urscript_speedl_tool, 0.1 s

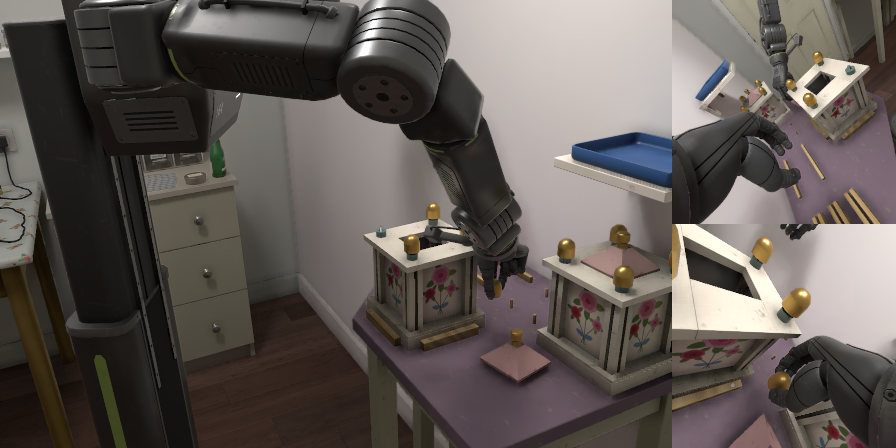R 222 456 822, 3 100 8, 49 -8 87, 17, tips 13 25 104, 20 55 105, 5 55 105, -8 34 50, -18 34 44. L 184 334 1099, 0 100 0, -37 0 93, 25, tips 12 -20 104, 20 -58 105, 5 -58 105, -8 -33 55, -18 -33 50. Base. Camera 555, -2 37 93, 100 6 0

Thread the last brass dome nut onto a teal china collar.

speedl(in_tool([0.041, 0.027, -0.217, -0.16, 0.01, -0.04]), a=5) # right
rq_move(246) # right
set_thumb([0.000, 0.000, 0.000]) # right
set_index([0.000, 0.000, 0.000]) # right
set_middle([0.000, 0.000, 0.000]) # right
set_ring([0.001, 0.004, -0.014]) # right
set_little([0.000, 0.000, 0.000]) # right
speedl(in_tool([0.000, 0.000, 0.000, 0.00, 0.00, 0.00]), a=5) # left
rq_move(175) # left
set_thumb([0.000, 0.000, 0.000]) # left
set_index([0.000, 0.000, 0.000]) # left
set_middle([0.000, 0.000, 0.000]) # left
set_ring([0.000, 0.000, 0.000]) # left
set_little([0.000, 0.000, 0.000]) # left
set_base([0.000, 0.000, 0.00])
